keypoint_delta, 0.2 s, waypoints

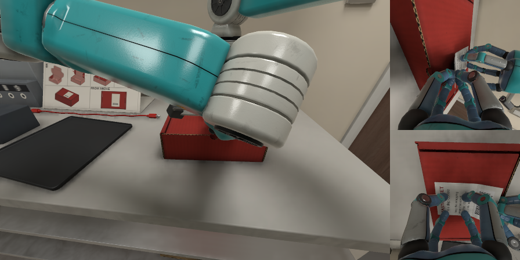R 68 160 368, 0 100 0, -73 0 -69, 40, tips 0 -27 123, 26 0 123, 0 27 123, -26 0 123. L 64 157 299, 7 54 84, -67 -60 45, 0, tips 0 7 123, 6 0 123, 0 -7 123, -7 0 123. Base. Head 6 32. Camera 1054, 0 52 85, 100 0 0

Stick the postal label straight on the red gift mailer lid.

R500512500497499497504500503t500500500i500500500m500500500r500500500 L499499500501501500501501500t500492495i481501487m500513492r510501495
